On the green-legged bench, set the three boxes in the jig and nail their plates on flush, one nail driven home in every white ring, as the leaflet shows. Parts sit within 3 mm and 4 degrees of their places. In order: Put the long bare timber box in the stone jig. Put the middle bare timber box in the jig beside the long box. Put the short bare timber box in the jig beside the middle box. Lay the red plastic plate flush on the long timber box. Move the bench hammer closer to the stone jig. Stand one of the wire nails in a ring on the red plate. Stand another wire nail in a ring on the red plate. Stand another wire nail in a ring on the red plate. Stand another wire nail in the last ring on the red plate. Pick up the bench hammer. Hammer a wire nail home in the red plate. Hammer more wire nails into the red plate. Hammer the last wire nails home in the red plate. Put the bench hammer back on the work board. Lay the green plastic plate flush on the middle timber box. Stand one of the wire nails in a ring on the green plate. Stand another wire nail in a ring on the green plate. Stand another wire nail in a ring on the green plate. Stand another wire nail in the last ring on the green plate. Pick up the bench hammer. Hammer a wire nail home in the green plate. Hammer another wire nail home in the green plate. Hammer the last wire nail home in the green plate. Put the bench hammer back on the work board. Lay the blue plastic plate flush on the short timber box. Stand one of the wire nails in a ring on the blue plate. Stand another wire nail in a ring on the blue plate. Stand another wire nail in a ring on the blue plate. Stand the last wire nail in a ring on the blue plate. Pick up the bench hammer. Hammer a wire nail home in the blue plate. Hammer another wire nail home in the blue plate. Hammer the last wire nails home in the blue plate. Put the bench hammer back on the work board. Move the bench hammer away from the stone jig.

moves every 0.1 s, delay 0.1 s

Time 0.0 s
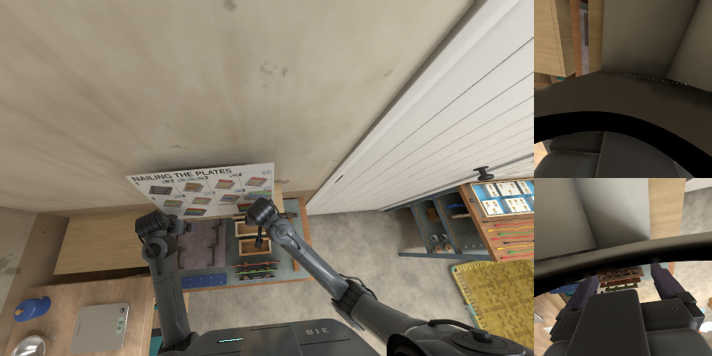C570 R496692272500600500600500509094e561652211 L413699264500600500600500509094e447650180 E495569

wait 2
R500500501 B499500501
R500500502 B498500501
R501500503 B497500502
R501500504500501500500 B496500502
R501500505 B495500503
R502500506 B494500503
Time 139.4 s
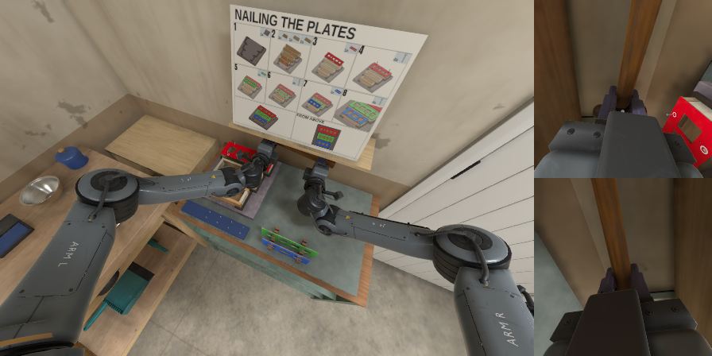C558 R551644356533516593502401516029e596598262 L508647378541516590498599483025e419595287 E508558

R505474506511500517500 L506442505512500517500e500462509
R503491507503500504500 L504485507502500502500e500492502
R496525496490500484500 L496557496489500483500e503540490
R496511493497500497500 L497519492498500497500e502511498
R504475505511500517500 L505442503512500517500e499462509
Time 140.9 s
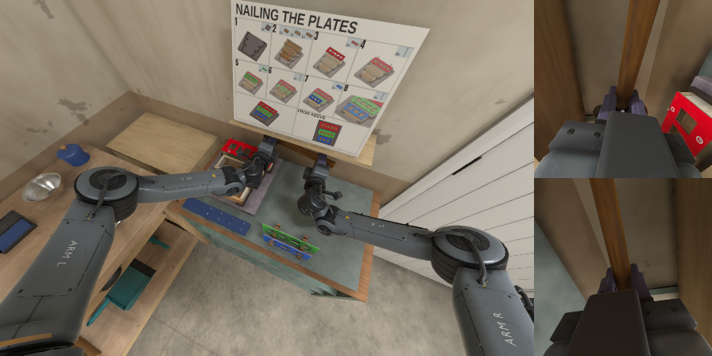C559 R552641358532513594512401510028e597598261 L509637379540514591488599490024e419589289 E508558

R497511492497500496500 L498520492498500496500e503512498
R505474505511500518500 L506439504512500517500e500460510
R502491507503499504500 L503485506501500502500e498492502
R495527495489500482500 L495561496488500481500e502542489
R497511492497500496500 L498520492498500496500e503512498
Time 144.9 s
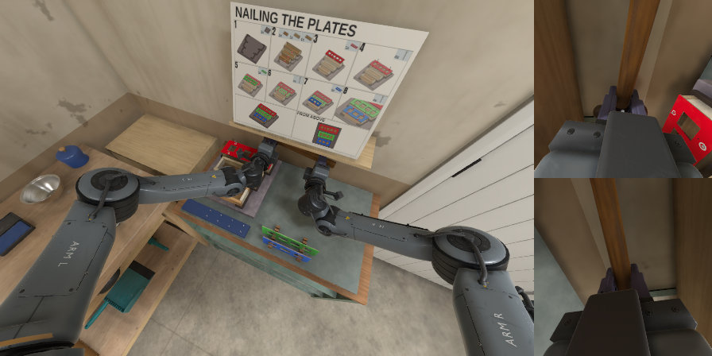C559 R553640358531512594513401509028e597598262 L510636379540514591486599491024e419588290 E508558

R501499501501500501500 L500496502
R501496503503500505500 L501486504503500504500
R500497504503500506500 L500486503504500505500
R495520495494500491500 L494538495494499490500
R491539486486500479500 L490581486486500478500e505551488
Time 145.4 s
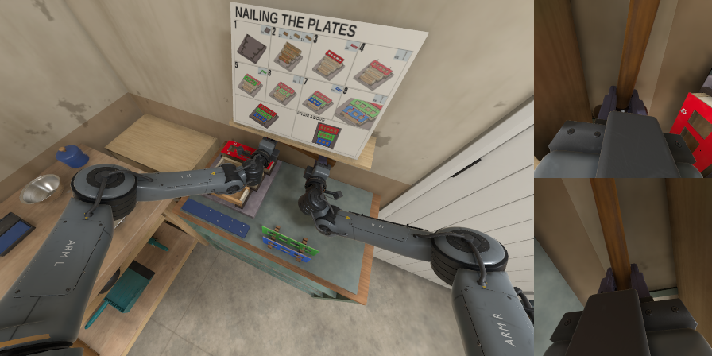C559 R553640359531511594516402507028e597599261 L510634380540513591484598493024e419586290 E508558

R497508495498500498500 L498513494499500498500e503505500
R506466512513500519500e509494498 L507432510512500521500e498454511
R503490507502500503500e504496500 L504483506501500502500e499491502
R495530491487500482500 L494567492488500480500e505545489
R497512491497500496500 L497521490498500496500e502513498
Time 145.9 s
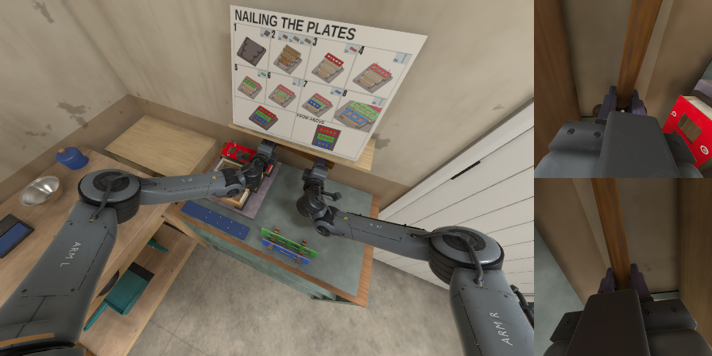C558 R551647356533516593502401516029e595600262 L508649378542516590498599484024e420596287 E508558

R505470507513500519500 L506433505513500519500e496457510
R502490508503500503500 L504482508502500503500e499490502
R495528494488500481500 L495564495488500481500e505544489
R497512491497500496500 L498521490497500496500e502512498
R505472505512500519500 L507434503512500519500e496457510
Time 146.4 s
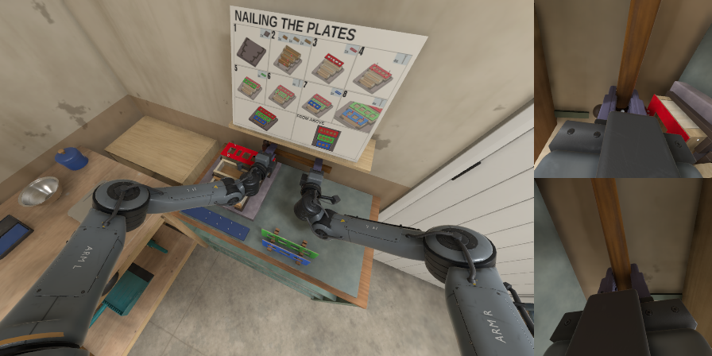C559 R550648356533516593502401516029e594599262 L508649378541514590498599485024e420596287 E508558

R503490508502500504500 L504482507502500503500e498491502
R495528495488500481500 L495564495488500480500e505544489
R496512492497500495500 L498522490498501496500e501512497
R504471505512500519500 L506434503513500519500e497456510
R502490508502500504500 L503482506502500503500e499490503
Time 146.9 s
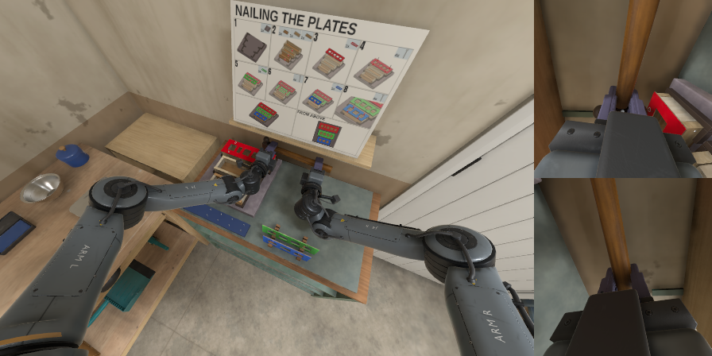C559 R552642357531512594516402507029e596598263 L509636378539514591483598492024e419587291 E508558

R496528495488500481500 L495564495488500480500e505544489
R498512492497499496500 L498521491498501496500e502513498
R505471505512500519500 L507434503512500519500e498456511
R503489507502500504500 L504482507501500503500e499490503
R495527496488500481500 L495564496488500480500e505546489
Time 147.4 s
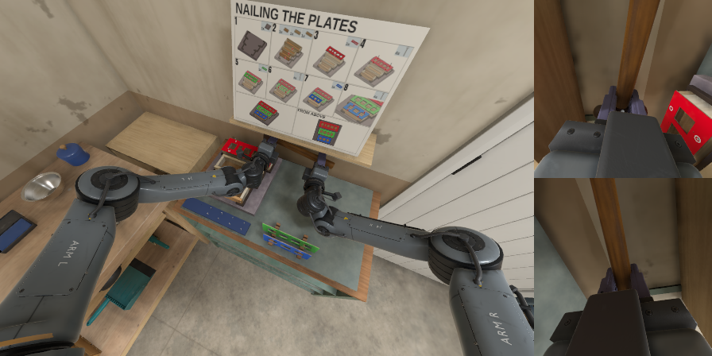C559 R552640358531511594517402506028e596599262 L510634379539513591483598493024e419587290 E508558

R497512492497500495500 L497522491498500496500e501513497
R505471505513500519500 L506433502513500519500e496457510
R503490507503500504500 L504482506502500503500e498490502
R496529494487500480500 L495567495487500479500e504546488
R497518487492500490500 L496540488493501489500e501524494
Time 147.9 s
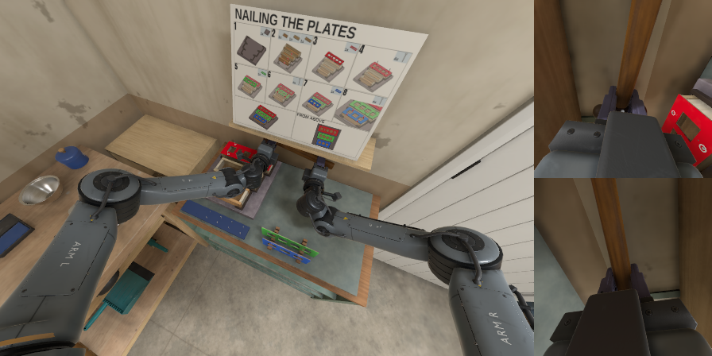C558 R552644358532514594507401512029e596599261 L509644379540515590492599487025e419589288 E508558

R505478499507500511500 L503456499507500511500e497470508
R508471511508500511500 L505448510507499512500e496468508
R506483511 L504473511504500504500
R502498501
hold
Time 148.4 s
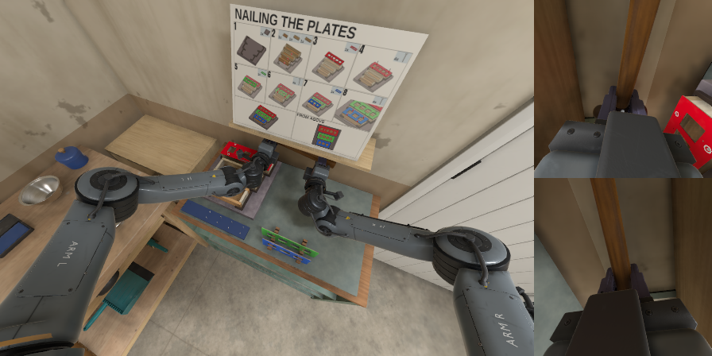C559 R553639358531512594513401509028e597598261 L510635379540514591486599491024e419588289 E508558

R501501499500500501500
hold
hold
R501500500 L499499501
hold
